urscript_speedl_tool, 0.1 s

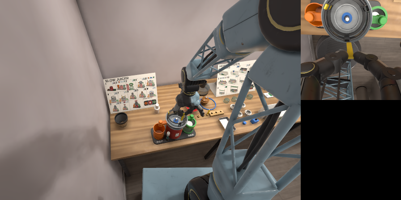R 192 648 454, 6 100 2, 98 -6 21, 7, tips 0 -17 175, 30 95 176, 0 14 178, -30 98 175. Base. Camera 984, 0 76 65, 100 0 0

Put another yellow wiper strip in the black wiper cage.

speedl(in_tool([-0.007, -0.016, 0.035, 0.00, 0.00, 0.00]), a=5)
rq_move(255)
set_thumb([0.000, 0.000, 0.000])
set_index([0.000, 0.000, 0.000])
set_middle([0.000, 0.000, 0.000])
set_ring([0.000, 0.000, 0.000])
set_base([0.000, 0.000, 0.00])
